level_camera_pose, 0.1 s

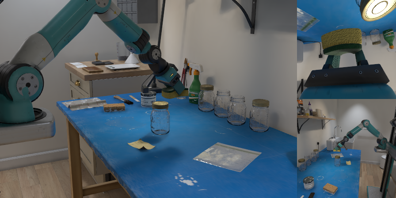R 110 304 1368, 56 76 33, -51 0 86, 42. Camera 512, 0 25 97, 100 1 0
R527576592556576533449500586042

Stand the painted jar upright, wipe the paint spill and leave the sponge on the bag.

R537579581558576530454500589039
